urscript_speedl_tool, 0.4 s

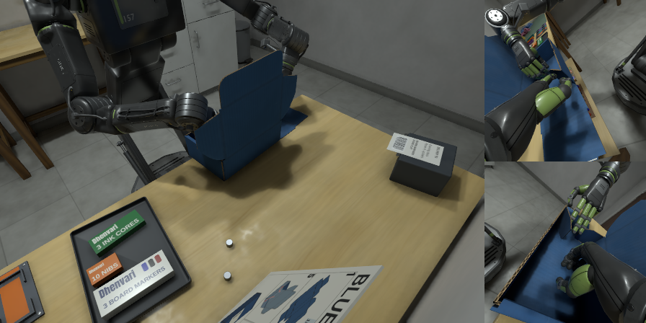R -64 531 599, -1 100 2, 72 -1 69, 25, tips 17 29 123, 21 69 124, 4 71 124, -12 73 122, -28 75 109. L 60 520 778, 0 100 -1, 68 0 73, 47, tips 51 -87 76, 26 -143 98, 2 -155 100, -16 -145 98, -18 -39 55. Base. Camera 1327, -3 70 72, 100 5 0

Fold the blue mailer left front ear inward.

speedl(in_tool([-0.001, 0.000, 0.000, 0.00, 0.00, 0.00]), a=5) # right
rq_move(163) # right
set_thumb([0.000, 0.000, 0.000]) # right
set_index([0.000, 0.000, 0.000]) # right
set_middle([0.000, 0.000, 0.000]) # right
set_ring([0.000, 0.000, 0.000]) # right
set_little([0.000, 0.000, 0.000]) # right
speedl(in_tool([0.023, -0.025, 0.000, 0.00, 0.00, 0.00]), a=5) # left
rq_move(129) # left
set_thumb([0.000, 0.000, 0.000]) # left
set_index([0.004, -0.005, -0.004]) # left
set_middle([0.005, 0.003, 0.004]) # left
set_ring([-0.001, 0.001, 0.000]) # left
set_little([0.000, 0.000, 0.000]) # left
set_base([0.000, 0.000, 0.000])
